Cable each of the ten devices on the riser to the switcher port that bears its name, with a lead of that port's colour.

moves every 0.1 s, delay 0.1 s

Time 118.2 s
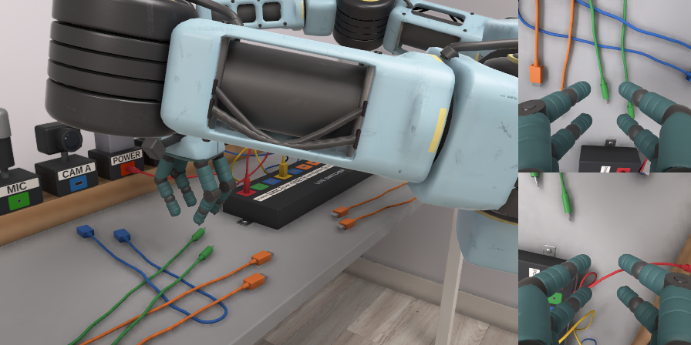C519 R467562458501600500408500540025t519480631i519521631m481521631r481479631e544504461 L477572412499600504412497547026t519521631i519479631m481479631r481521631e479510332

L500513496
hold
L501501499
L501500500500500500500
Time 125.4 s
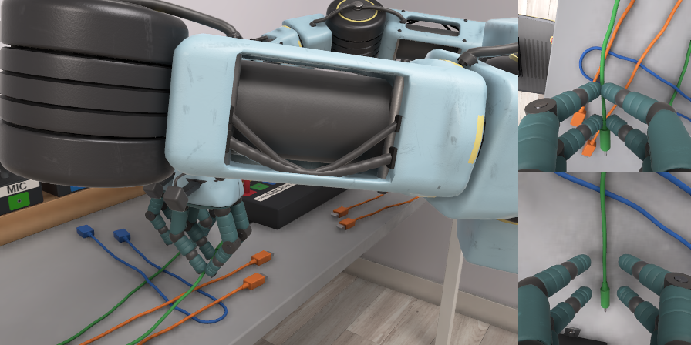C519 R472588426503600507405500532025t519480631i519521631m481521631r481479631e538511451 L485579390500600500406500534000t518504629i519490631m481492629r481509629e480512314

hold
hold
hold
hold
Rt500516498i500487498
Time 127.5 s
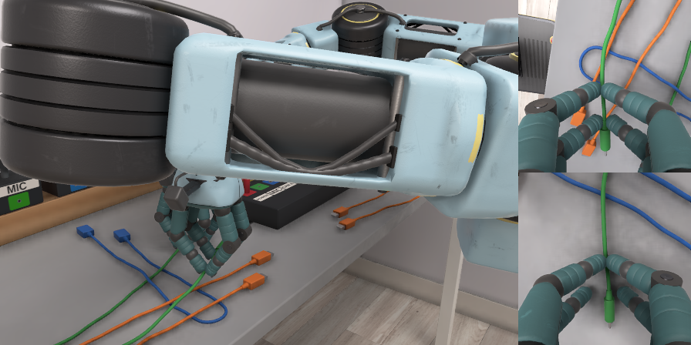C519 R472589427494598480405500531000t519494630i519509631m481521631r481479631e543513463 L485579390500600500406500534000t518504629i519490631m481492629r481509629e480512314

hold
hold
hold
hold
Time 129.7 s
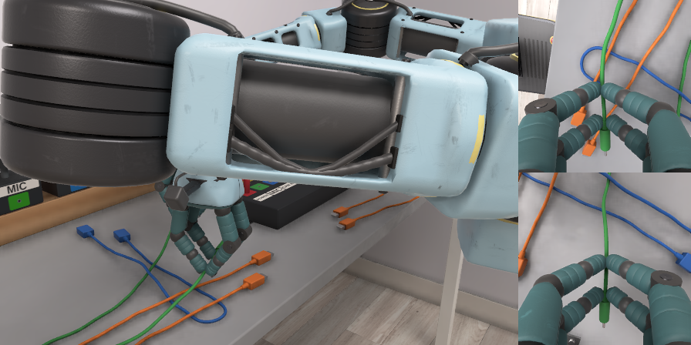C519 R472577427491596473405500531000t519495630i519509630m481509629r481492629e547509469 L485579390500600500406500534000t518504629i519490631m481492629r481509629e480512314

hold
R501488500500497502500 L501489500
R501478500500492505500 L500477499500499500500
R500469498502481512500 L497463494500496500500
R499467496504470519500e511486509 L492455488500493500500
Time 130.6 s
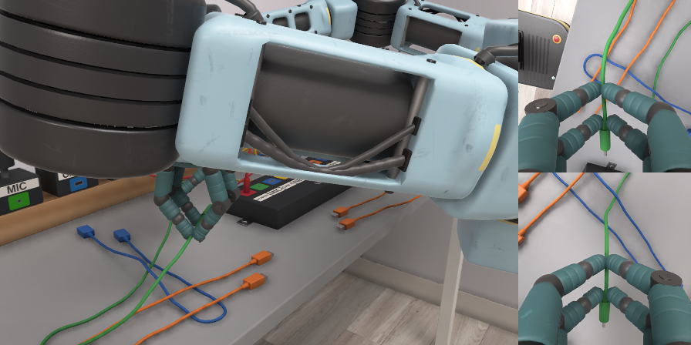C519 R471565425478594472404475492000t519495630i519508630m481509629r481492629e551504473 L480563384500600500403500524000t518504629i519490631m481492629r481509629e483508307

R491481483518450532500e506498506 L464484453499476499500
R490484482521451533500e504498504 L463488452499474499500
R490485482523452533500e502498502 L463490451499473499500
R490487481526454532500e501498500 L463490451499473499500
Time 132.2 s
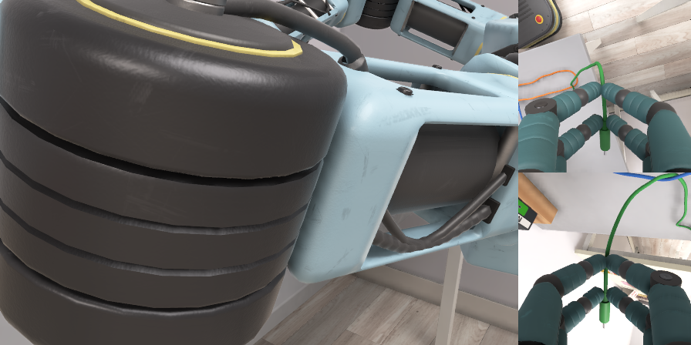C519 R453549400425562477550530419000t519495630i519508630m481509629r481492629e549496464 L438549330505600501419504442000t518504629i519490631m481492629r481509629e494513285

hold
hold
hold
B499501494
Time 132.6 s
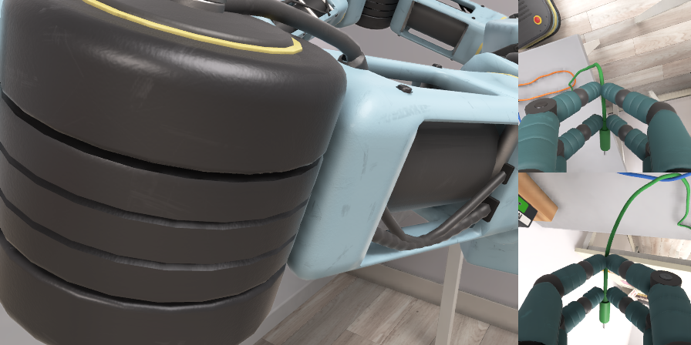C519 R453549400425561477550531419000t519495630i519508630m481509629r481492629e549496464 L437549330504600500419504442000t518504629i519490631m481492629r481509629e494512285

B499502482
B498503468
B497504456
B495506446
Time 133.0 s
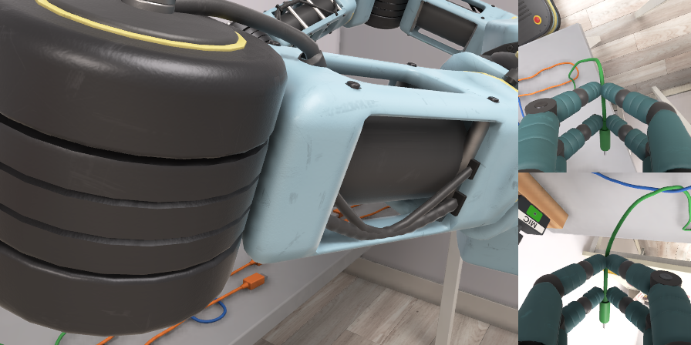C519 R456549409423562483543531415000t519495630i519508630m481509629r481492629e556496465 L434549341504600500414504449000t518504629i519490631m481492629r481509629e488512292

B495507436
B495508429
B495508424
B494509421
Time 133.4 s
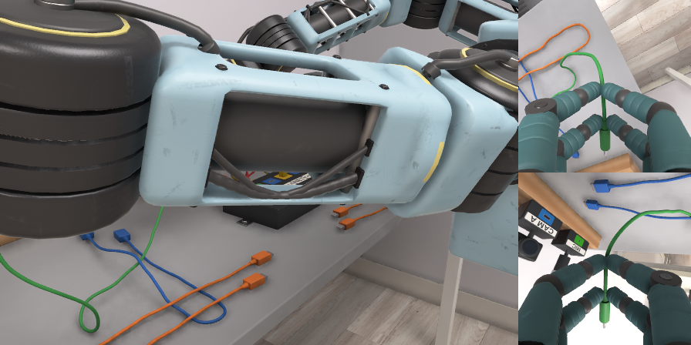C519 R464549428421561497528531409000t519495630i519508630m481509629r481492629e570496466 L432548364504600499407504464000t518504629i519490631m481492629r481509629e478512304

B494509420
B494508422
R502499499501500500500 B495508426
B495507432
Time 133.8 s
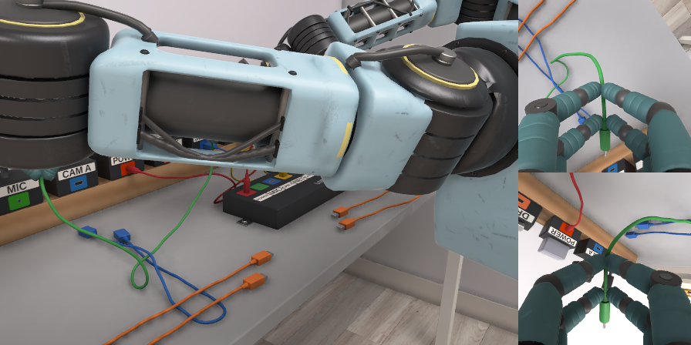C519 R481549451422561515506531405000t519495630i519508630m481509629r481492629e593496464 L434549396504600498401504486000t518504629i519490631m481492629r481509629e465512327

B495506440
B496505451
L502499499 B497504462
B498503475
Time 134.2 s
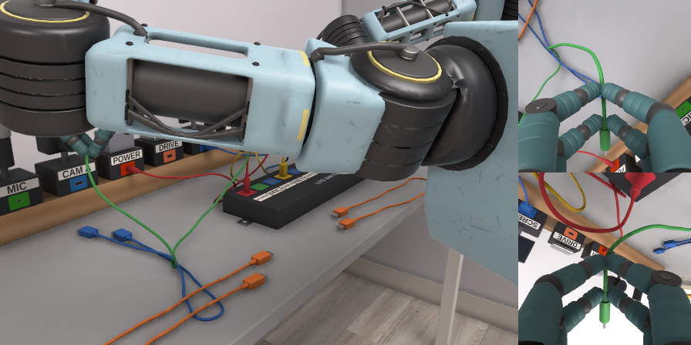C519 R497549466426561528490531406000t519495630i519508630m481509629r481492629e611496458 L441548420503600497400504504000t518504629i519490631m481492629r481509629e459512350

B499501488
hold
hold
hold
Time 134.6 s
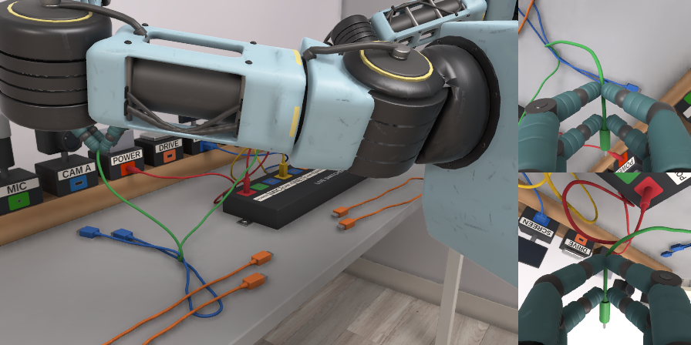C519 R499549468427562530488531406000t519495630i519508630m481509629r481492629e613496457 L442549423503600497400504506000t518504629i519490631m481492629r481509629e459512352

R504501502506496500500 L496502498
R506503505514492499500 L491505497500499500500
R507506507526486497500 L485508497500496500500
R507507506537480496500 L483509497500492500500
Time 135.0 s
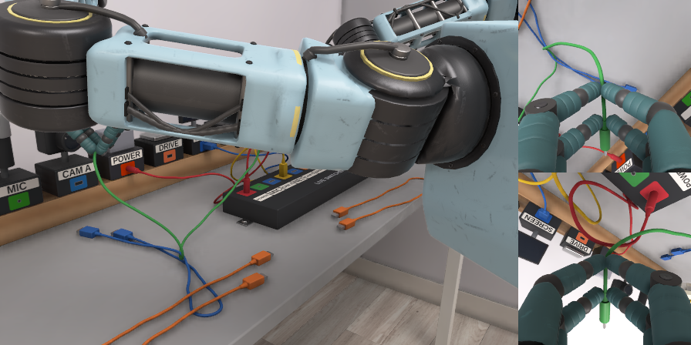C519 R500549469426559531492539408000t519495630i519508630m481509629r481492629e614496457 L441550422504600497400504505000t518504629i519490631m481492629r481509629e459513352

R506509505546477494500 L481511496499486501500
R505509503550476492500 L480512496499482501500
R504509502553477491500 L478513495499478501500
R503508501554479489500 L477514495499474501500
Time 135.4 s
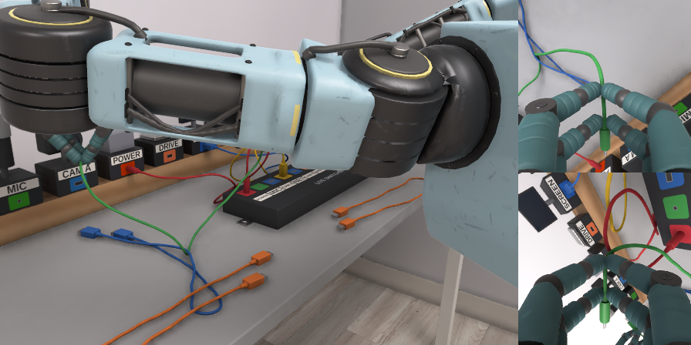C519 R501552471421548539515576437000t519495630i519508630m481509629r481492629e615496458 L434553421504600497400504491000t518504629i519490631m481492629r481509629e459514352

R503508500555481488500 L477515495499472501500
R503508500556484488500 L479516495498471501500
R503508500556486487500 L482518496498471501500
R502508500557488486500e475499487 L485521497498470501500
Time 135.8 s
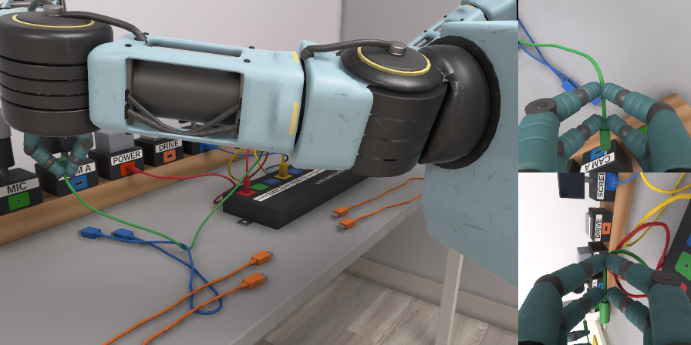C519 R501555471418533547534594495000t519495630i519508630m481509629r481492629e611495456 L427558420504600497408503462000t518504629i519490631m481492629r481509629e458515354

R502508499557490485500e478509493 L488523499499471501500
R501508499557492484500e483521500 L491525500499472501500
R502509500556495483500e488531506 L493525502499475501500
R502509500556498482500e490537508 L495525502499478501500
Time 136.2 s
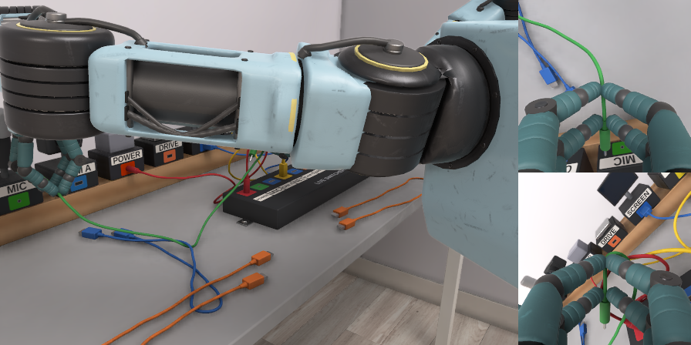C519 R501557471416513553547566558000t519495630i519508630m481509629r481492629e604499454 L422567420505600496426501433000t518504629i519490631m481492629r481509629e458517356

R502510500556501482500e493541509 L496522502499482501500
R501511499553503482500e494543508 L497519502499487500500
R501512498544503485500e494539505 L498515502500492500500
R501511498533503489500e496531503 L499512502
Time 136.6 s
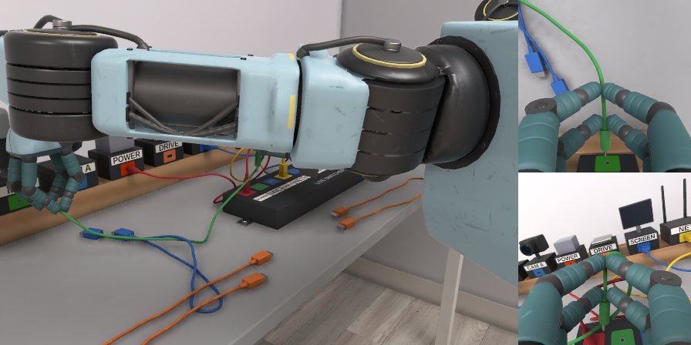C519 R502560472418499557556521580000t519495630i519508630m481509629r481492629e602508456 L421573421505600496438500422000t518504629i519490631m481492629r481509629e458518357

R501508499520502493500e497520501 L500507501
hold
R502501500504501499500
hold
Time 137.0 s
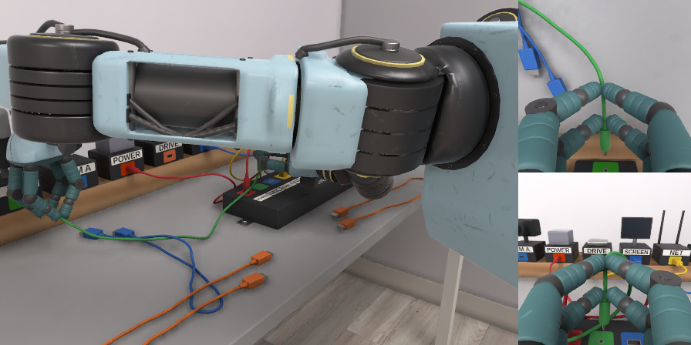C519 R502562472419493558559498581000t519495630i519508630m481509629r481492629e601516457 L421576421505600496439500421000t518504629i519490631m481492629r481509629e458518358

L501499499
hold
R501499499
hold
hold
L502498500
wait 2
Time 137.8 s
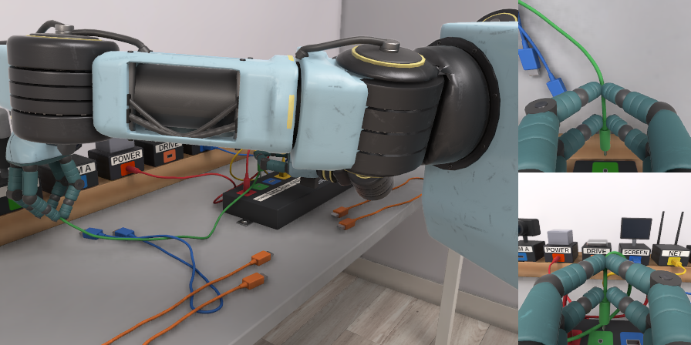C519 R502563472419492559559497581000t519495630i519508630m481509629r481492629e601516457 L421576421505600496439500421000t518504629i519490631m481492629r481509629e458519358

R501495500 L504481500
R501490500 L508463500e501487500
R501483499501500500500 L524446502
R501479498 L542441505
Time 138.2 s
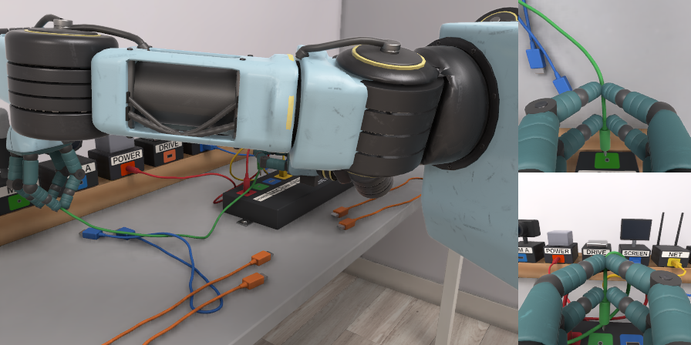C519 R501560472419492559559497581000t519495630i519508630m481509629r481492629e602515457 L423568422505600496439500421000t518504629i519490631m481492629r481509629e458516357

R500475498501500501500 L561447508499500500500
R498474497501500501500 L573456510
R497474496 L576466510
R496477495501500501500 L572473509
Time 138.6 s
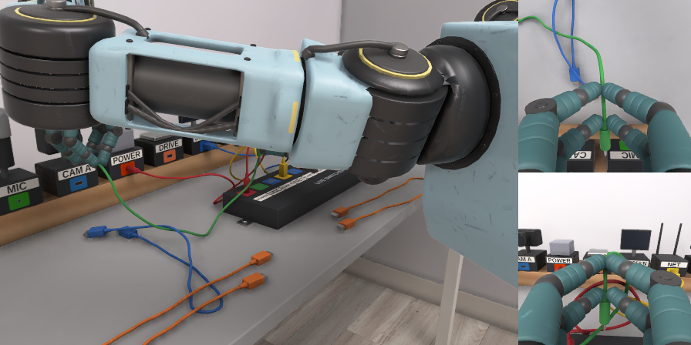C519 R501554471419492558559497581000t519495630i519508630m481509629r481492629e603511457 L439554424505600496439500421000t518504629i519490631m481492629r481509629e459513355

R498484496 L552482505
R499491497
hold
L505499500
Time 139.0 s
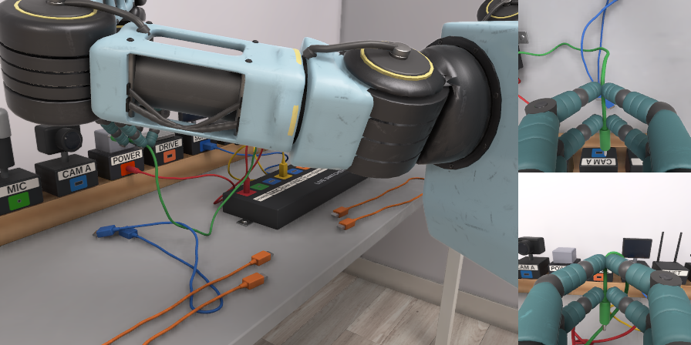C519 R500549470419491558559496581000t519495630i519508630m481509629r481492629e603508457 L455548426505600496439499421000t518504629i519490631m481492629r481509629e459512355

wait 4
R502499500
hold
hold
R502499500
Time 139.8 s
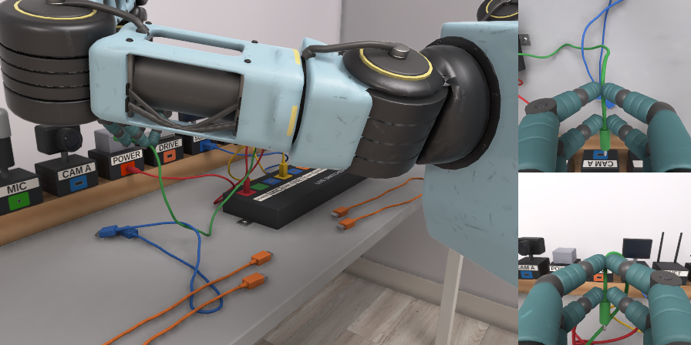C519 R500549470419491558559496581000t519495630i519508630m481509629r481492629e603508457 L455549426506600496439500421000t518504629i519490631m481492629r481509629e459512355

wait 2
B503500499
B508499497
B513499495
B511499496
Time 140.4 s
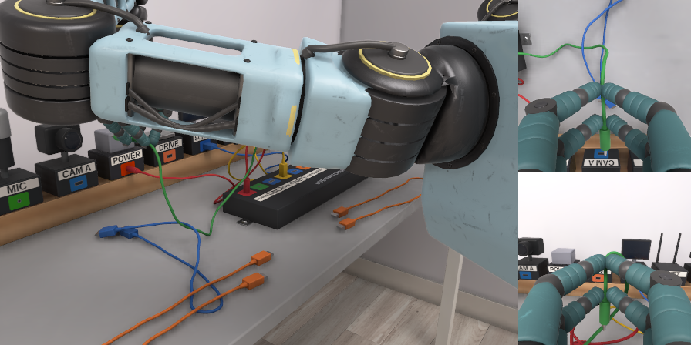C519 R500549471420490559559496581000t519495630i519508630m481509629r481492629e603508458 L455548427505600496439500421000t518504629i519490631m481492629r481509629e458512357

hold
hold
hold
hold
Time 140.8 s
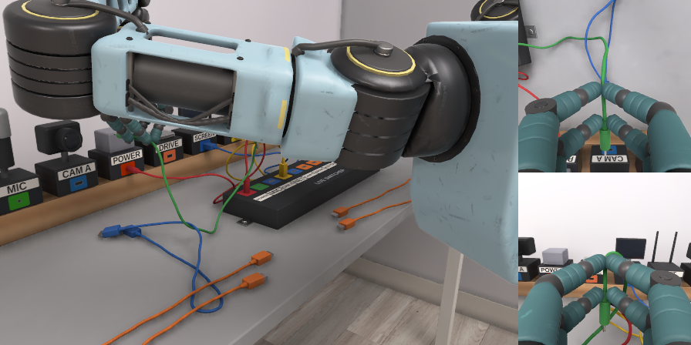C519 R500549475420491559560496580000t519495630i519508630m481509629r481492629e603508460 L454549432505600496438500421000t518504629i519490631m481492629r481509629e458512360

hold
L501500502
hold
hold
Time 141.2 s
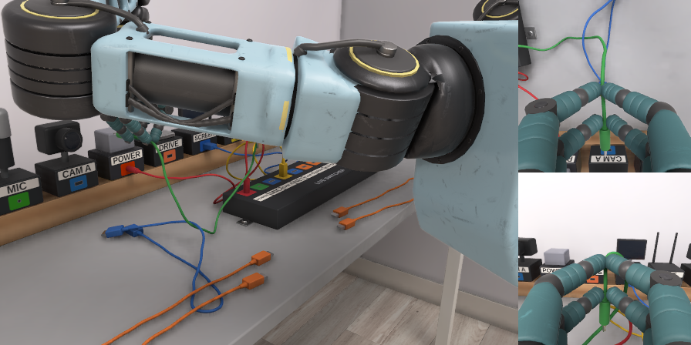C519 R500549475420491559560497580000t519495630i519508630m481509629r481492629e603508460 L454549432506600495438500421000t518504629i519490631m481492629r481509629e458512360

hold
hold
hold
hold
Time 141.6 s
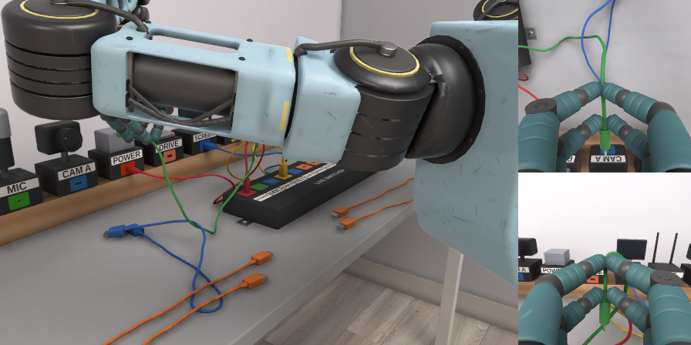C519 R500549475420491559560496580000t519495630i519508630m481509629r481492629e603508460 L455549432505600495438500421000t518504629i519490631m481492629r481509629e458512360

R503502495 L486504494
R504506491 L469509489
R504513488 L449516482
R504519488501501501500 L437521478500501500500
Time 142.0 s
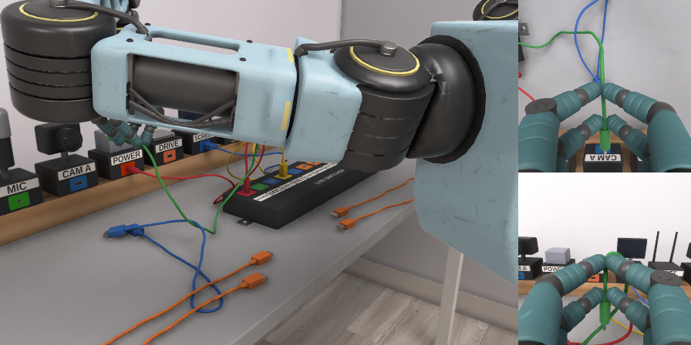C519 R501550474420491559560496580000t519495630i519508630m481509629r481492629e603509460 L449550430506600495438500421000t518504629i519490631m481492629r481509629e458513359

R503523490 L431527476
R503523493500501502500 L431533476499502500500
R502521496 L443543482
R502518498500501501500 L458551490
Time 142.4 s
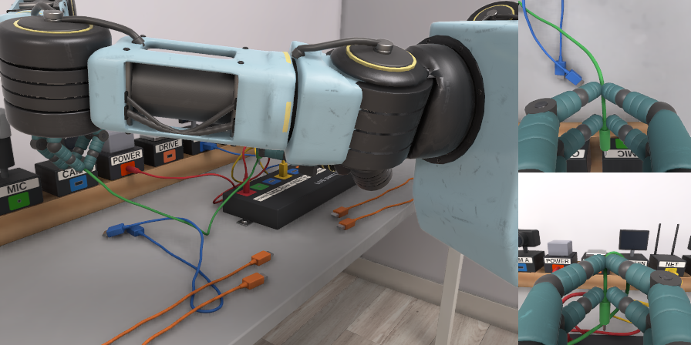C519 R501558471421489560561497579000t519495630i519508630m481509629r481492629e600515460 L426561423507600495437501422000t518504629i519490631m481492629r481509629e457516358

R501515498 L474550497e500508510
R501512499e498515500 L485541501e500505510
R502508499 L493525501
L498512501
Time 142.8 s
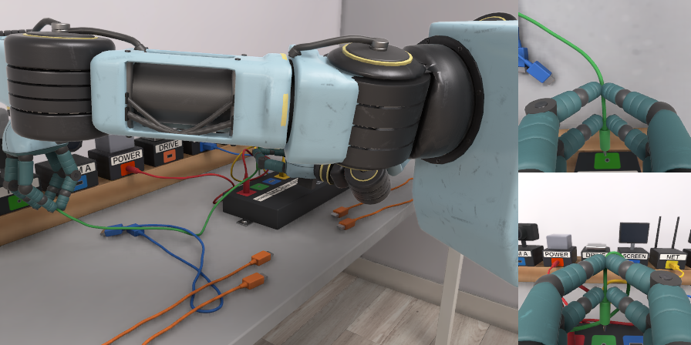C519 R501562471421489561561497579000t519495630i519508630m481509629r481492629e599518459 L419574422507600494437500422000t518504629i519490631m481492629r481509629e457518360

hold
hold
hold
hold
R502506498501500500500 L496498503
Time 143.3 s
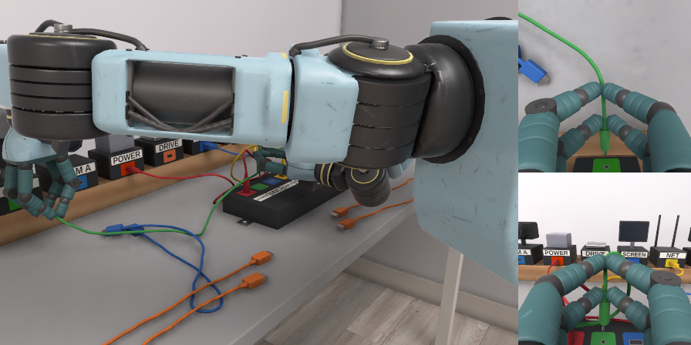C519 R501563471421489561561497579000t519495630i519508630m481509629r481492629e599519460 L419576422506600495437500422000t518504629i519490631m481492629r481509629e457519361

R502512497502500500500e498515500 L490497507
R500515498 L488499508
R499514501502500500500e500523500 L489502508
R498510502 L493503506
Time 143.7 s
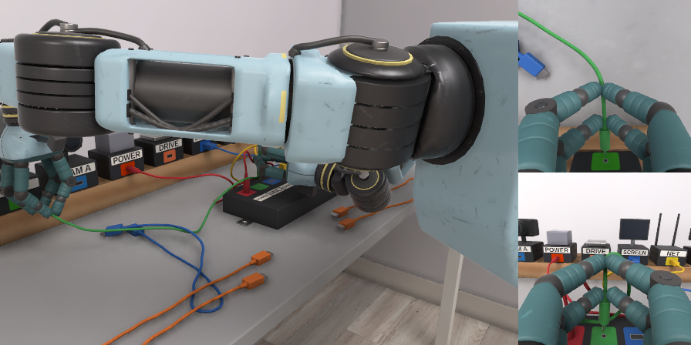C519 R502565470421488561561496579000t519495630i519508630m481509629r481492629e599522460 L416576424506600495437500422000t518504629i519490631m481492629r481509629e457519364

R500508501 L495501504
R501507499 L496499504
R502507499 L496498504
hold
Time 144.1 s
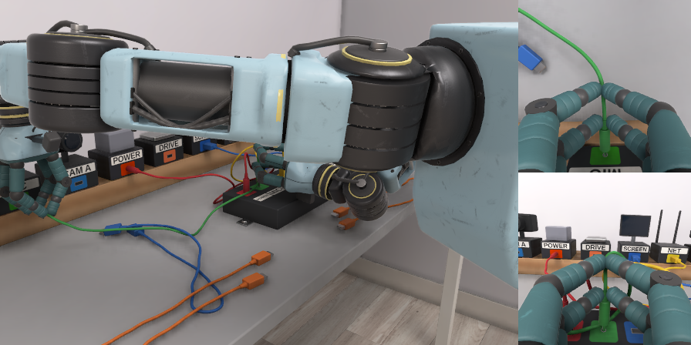C519 R501568471421487560561495579000t519495630i519508630m481509629r481492629e599527460 L414576426507600494437500422000t518504629i519490631m481491629r481509629e458519368

L498499502
R501502499
R501502499
hold
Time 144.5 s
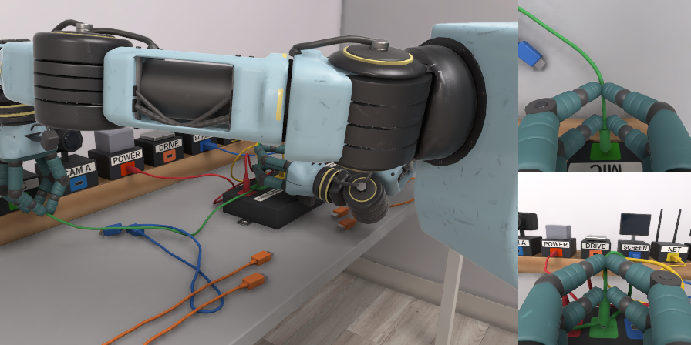C519 R501569470421487560561495579000t519495630i519508630m481509629r481492629e599527460 L413576426506600495437500422000t518504629i519490631m481491629r481509629e458519370

hold
R501505500 L497500503
R501508500 L495500504
R500510500 L494500506
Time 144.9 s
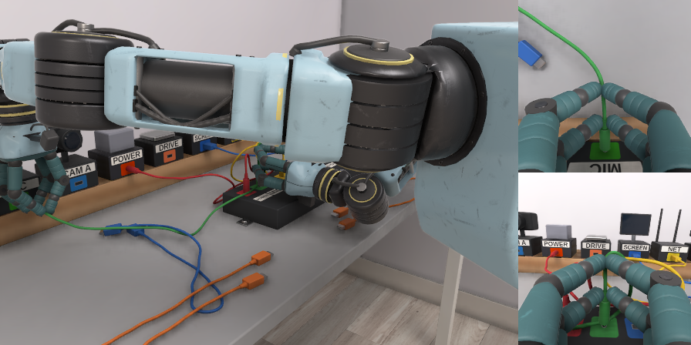C519 R501569470421487560561495579000t519495630i519508630m481509629r481492629e599528460 L413576426506600494437500422000t518504629i519490631m481492629r481509629e458519370

R500511500e503512500 L493500506
R501511500e505514501 L494500506
R502511500e507515502 L494499505
R501510500
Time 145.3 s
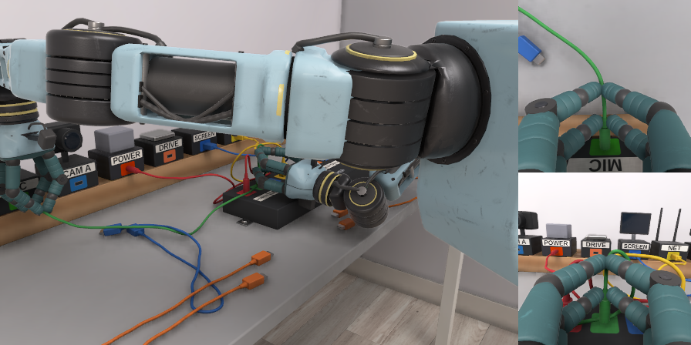C519 R501571470421486560561495579000t519495630i519507630m481509629r481492629e599530459 L412576427507600494437500423000t519504629i519490631m481491629r481509629e459519374

R500509501
hold
hold
hold
hold
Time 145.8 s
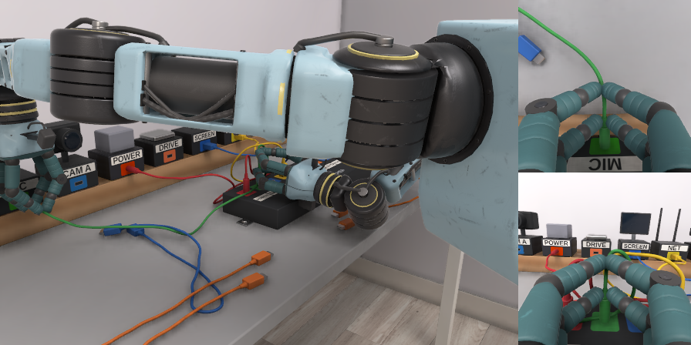C519 R502571470422486560561495579000t519495630i519507630m481509629r481492629e600532460 L411576427507600494437500423000t519504629i519490630m481491630r481509629e459519375

R499509502
R498510502
R499510501
R501511500
hold
